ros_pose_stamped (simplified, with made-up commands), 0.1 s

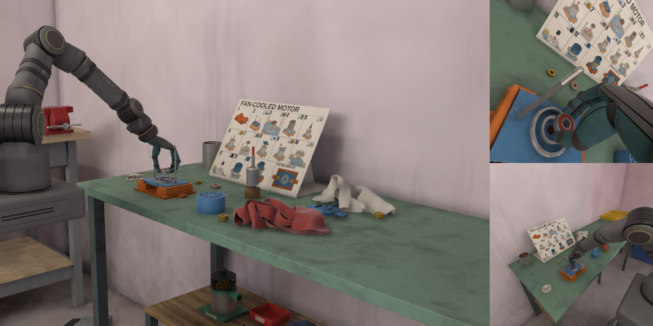R 540 72 73, -1 -1 -100, 91 -41 0, 26, tips 13 20 104, 20 58 105, 5 59 105. Base. Camera -517 -1427 463, 67 72 -20, 73 -68 1
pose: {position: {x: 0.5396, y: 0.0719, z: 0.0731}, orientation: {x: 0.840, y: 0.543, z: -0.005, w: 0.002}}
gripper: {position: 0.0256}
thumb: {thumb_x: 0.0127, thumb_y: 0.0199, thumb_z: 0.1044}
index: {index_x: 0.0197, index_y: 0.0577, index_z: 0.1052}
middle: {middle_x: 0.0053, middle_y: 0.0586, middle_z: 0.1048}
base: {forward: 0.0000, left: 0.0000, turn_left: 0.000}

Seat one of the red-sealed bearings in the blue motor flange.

pose: {position: {x: 0.5381, y: 0.0727, z: 0.0668}, orientation: {x: 0.840, y: 0.543, z: -0.001, w: 0.001}}
gripper: {position: 0.0107}
thumb: {thumb_x: 0.0134, thumb_y: 0.0301, thumb_z: 0.1023}
index: {index_x: 0.0191, index_y: 0.0526, index_z: 0.1041}
middle: {middle_x: 0.0053, middle_y: 0.0536, middle_z: 0.1036}
